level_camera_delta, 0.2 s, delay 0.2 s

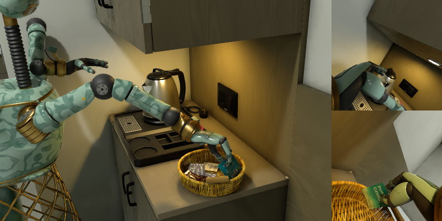R 138 498 821, 42 88 -22, 66 -46 -60, 0, tips 13 34 103, 17 46 106, 3 43 104. L -252 293 1156, 94 21 -27, -27 0 -96, 81, tips 13 10 103, 18 -89 104, 3 -89 105. Camera 582, -2 38 93, 100 6 0

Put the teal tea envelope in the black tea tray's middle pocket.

R489454512500500500501t501506498i499492497m500499500 L500500500500500500500
